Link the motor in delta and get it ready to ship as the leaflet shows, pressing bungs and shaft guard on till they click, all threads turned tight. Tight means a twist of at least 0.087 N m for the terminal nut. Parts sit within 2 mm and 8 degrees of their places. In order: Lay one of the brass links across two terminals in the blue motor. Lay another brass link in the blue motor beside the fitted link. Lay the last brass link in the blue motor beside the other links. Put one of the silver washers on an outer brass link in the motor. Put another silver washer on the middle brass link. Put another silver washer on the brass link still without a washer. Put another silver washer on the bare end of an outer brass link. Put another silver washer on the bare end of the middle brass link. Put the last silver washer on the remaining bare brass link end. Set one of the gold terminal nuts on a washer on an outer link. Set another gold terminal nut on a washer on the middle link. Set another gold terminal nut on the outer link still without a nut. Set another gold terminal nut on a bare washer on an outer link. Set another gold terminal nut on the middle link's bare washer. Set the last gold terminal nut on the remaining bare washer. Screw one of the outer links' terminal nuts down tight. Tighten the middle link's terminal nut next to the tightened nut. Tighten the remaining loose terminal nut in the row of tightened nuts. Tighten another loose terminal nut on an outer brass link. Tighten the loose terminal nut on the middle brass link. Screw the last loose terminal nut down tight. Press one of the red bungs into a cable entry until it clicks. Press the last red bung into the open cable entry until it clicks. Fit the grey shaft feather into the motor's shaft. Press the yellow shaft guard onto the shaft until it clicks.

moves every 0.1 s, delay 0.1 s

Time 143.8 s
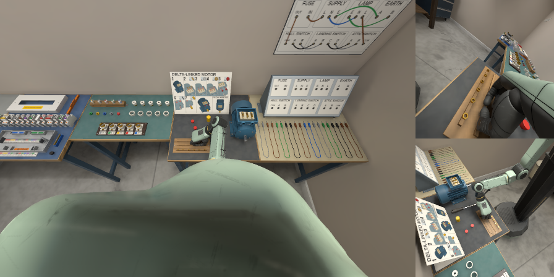C562 R487726360500600500400500501000t522544629i524570631m508552589r487548580e509657281

Rt500500499i500499499r500500499
Rt500502498i500498498m500500497r500500497
R500501500m500500496r500500496
Rt501504498i501496499
Rm500500496r500500497
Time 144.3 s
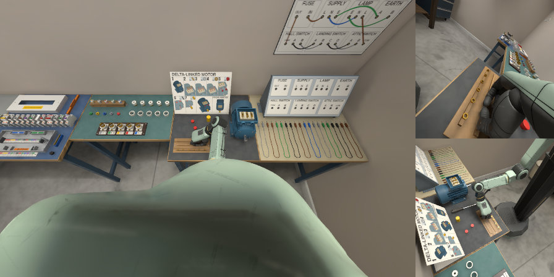C562 R487726360500600500400500501000t522543629i525568631m508552587r487548577e509657281

Rm500500496r500500497
Rt500504498m500500496r500500497
R500499500r500501497
R500493500
R502485500
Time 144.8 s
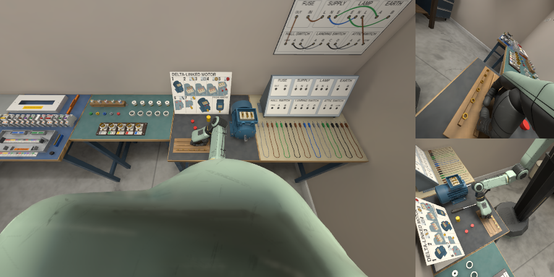C562 R487726360500600500400500501000t522543629i525568631m508552581r487549573e509657281

R510477504500504500500i500496498m500501499r500501499
R521473508500509500500
R531470511500513500500
R537469513500515500500
R539469515500516500500
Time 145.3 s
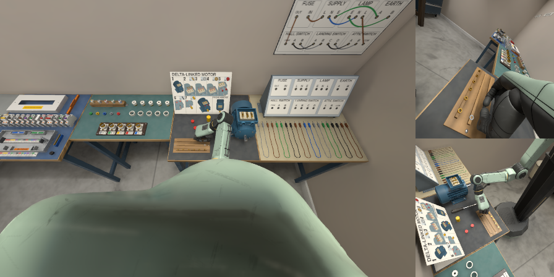C562 R496713363500600500401500513000t522543629i524568632m508553580r487550571e512657280

R539470515500516500500
R539470515500516500500
R540470515500516499500
R540470515499517499500
R540470514499517500500
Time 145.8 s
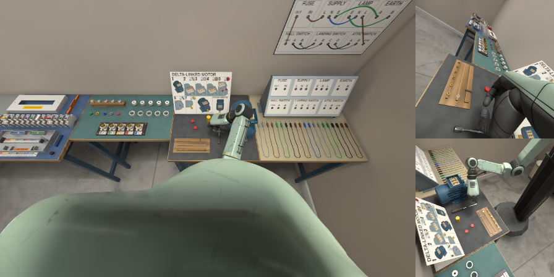C562 R518696372500600501410500543000t522543629i524568632m508553580r487550571e519655284

R540471515500517500500
R541472515500517499500
R542474516500517499500
R543477516500517499500
R543484516500518500500
